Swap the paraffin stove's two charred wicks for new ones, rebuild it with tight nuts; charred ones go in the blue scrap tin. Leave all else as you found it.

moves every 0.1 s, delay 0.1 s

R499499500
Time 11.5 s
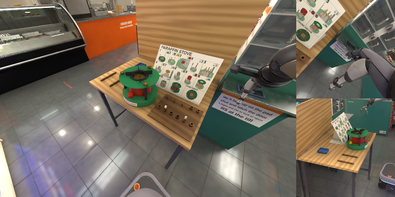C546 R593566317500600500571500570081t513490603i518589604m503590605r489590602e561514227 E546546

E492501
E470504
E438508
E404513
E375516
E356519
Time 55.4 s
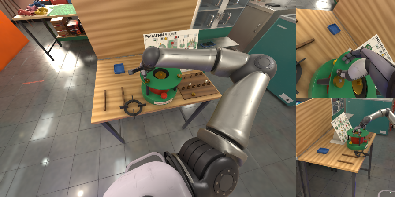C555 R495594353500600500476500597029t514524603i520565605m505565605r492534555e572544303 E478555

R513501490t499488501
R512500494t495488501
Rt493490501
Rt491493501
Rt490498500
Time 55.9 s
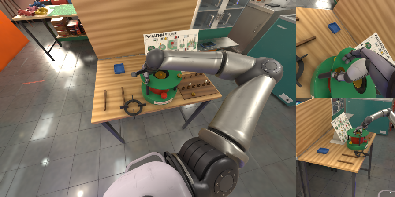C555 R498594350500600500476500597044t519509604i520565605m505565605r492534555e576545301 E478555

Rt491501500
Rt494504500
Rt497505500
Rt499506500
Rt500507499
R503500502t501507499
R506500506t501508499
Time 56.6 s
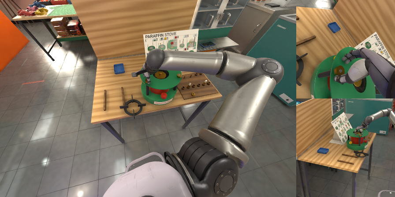C555 R499594350500600500476500597044t509508605i520565605m505565605r492534555e576545301 E478555

R507499510t502508500
R506499514t501510500
R501499515
R495500515t502512499
R489500512t504511499
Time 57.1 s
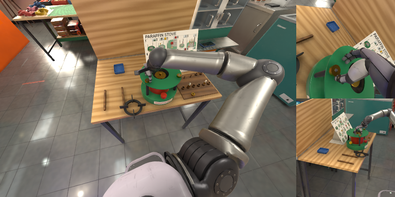C555 R501594353500600500476500597042t509510605i520565605m505565605r492534555e576546301 E478555

R485499507t506509499
R484499501t506505500
R485499495t506501500e490498506
R488500490t504497500
R493500487t502495501
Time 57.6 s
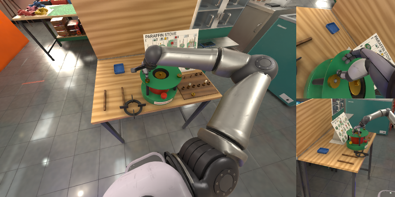C555 R497594355500600500476500597030t513522604i520565605m505565605r492534555e572544303 E478555

R498499485t501493501
R503499485t499492501
R508499487t498490501
R513500491t496488501
R516500496t493488501
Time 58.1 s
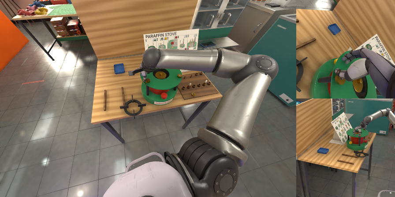C555 R496594351500600500476500597031t518522603i520565605m505565605r492534555e574544302 E478555

R516500502t491490501
R514500509t489495500
R509499513t490501500
R502499515t493505499
R495499514t497506500
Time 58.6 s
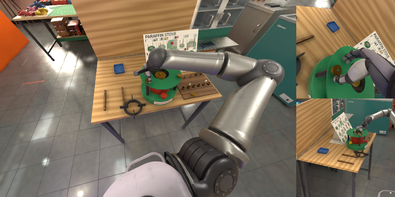C555 R500594351500600500476500597047t512506605i520565605m505565605r492534555e577546301 E478555

R490499510t501506500
R487499507t503506500
R485499501t506506500
R484499496t508506500
R486499490t509504500
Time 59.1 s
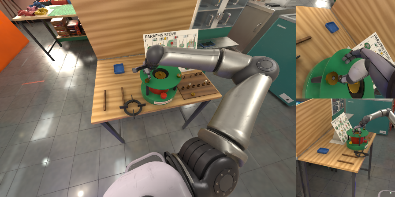C555 R498594356500600500476500597039t505513604i520565605m505565605r492534555e573545303 E478555

R489499485t510500501
R496500483t510495501
R502500483t507492502
R509501486t504489502
R513500489t500488501
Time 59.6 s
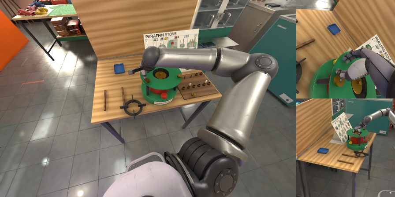C555 R495593352500600500476500597030t516522603i520565605m505565605r492534555e572543302 E478555

R513500489t496490501e514509493
R510500487t493497500i500498500m500498500e512508494
R506500488t493501500i500496501m500496501
R502499490m500496500
Ri500495500m500495500
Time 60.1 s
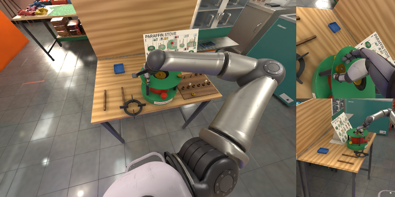C555 R499594347500600500476500597040t514510605i520563605m505563605r492534555e577546300 E478555

Ri500494500m500495500
Ri500494500m500495500
Ri500494500m500495500
Ri500494500m500495500
Ri500493500m500495500
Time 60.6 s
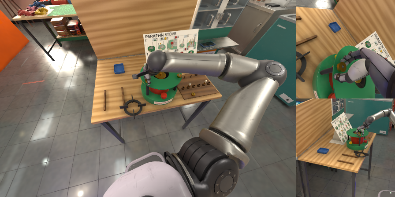C555 R500594346500600500476500597032t513511605i520555606m505556605r492534555e578546300 E478555

Rt500502500i500498500m500499500
Rt500507499i499496498m500498499
Rt501514498i498494497m500495497r500500498
Rt501519496i498490496m500492496
Rt501516496m500492496r500500497
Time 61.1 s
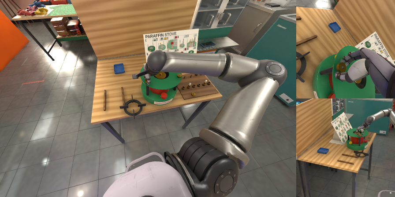C555 R500594346500600500476500597022t513518604i520552605m505553605r492534555e578546300 E478555

Rt501517496i498487497m500490497
Rt501516496i498487496r500500498
R500497498r500500498
R500495497m499490496r500500498
R500493497
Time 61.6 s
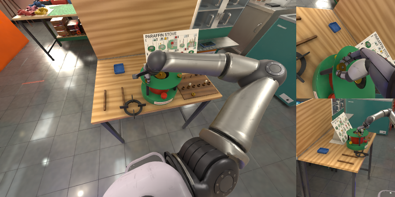C555 R500594346500600500476500597019t513520604i520551606m506552605r492534552e578546300 E478555

R500491497r500500498
R500490498
R500490498
R500490498r500501499
R500491498
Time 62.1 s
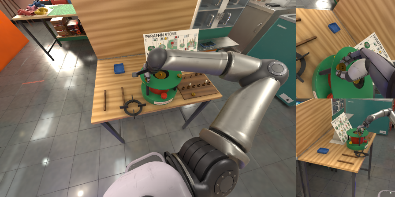C555 R500591346500600500476500597019t513520604i520551606m505551605r492534549e578545299 E478555

R500492498
Rt501517495i498489496r500501499
hold
hold
hold
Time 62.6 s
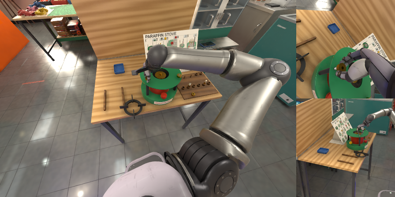C555 R500589346500600500476500597018t513519604i520550605m505551605r492536547e578544299 E478555

hold
R505488499
R513479500500499500500
R532479502500496500500
R550487503500493500500
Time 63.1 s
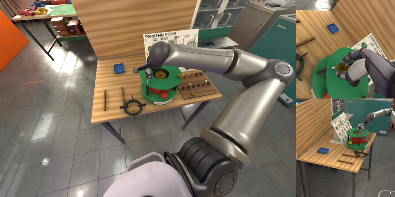C555 R502585346500600500475500597018t513519604i520550605m505551605r492536547e579544298 E478555

R565496505500491500500
R571501505500491500500
R572503505500491500500
R572504505500490499500
R572504505500490499500
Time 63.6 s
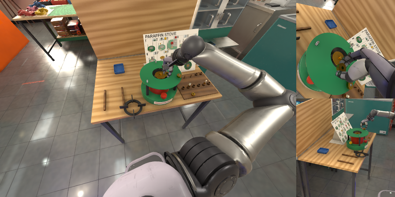C555 R524584348500600500466500594018t513519604i520550605m505551605r492536547e594560287 E478555

R572506506500490499500
R567515505500491500500
R561527505500492500500
R551542504500493499500e505533474
R542554503500495499500e503531474
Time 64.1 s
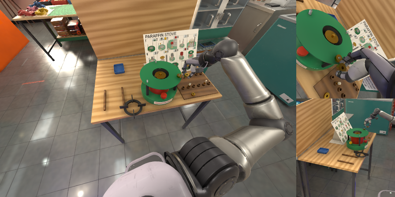C555 R554589351499600500453499588018t513519604i520549605m505551605r492536547e600579275 E478555

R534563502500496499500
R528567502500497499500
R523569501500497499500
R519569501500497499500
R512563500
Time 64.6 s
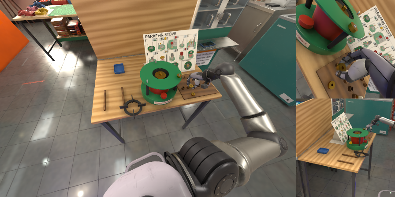C555 R567614352500600500448500586018t513519604i520549605m505551605r492536547e600589265 E478555

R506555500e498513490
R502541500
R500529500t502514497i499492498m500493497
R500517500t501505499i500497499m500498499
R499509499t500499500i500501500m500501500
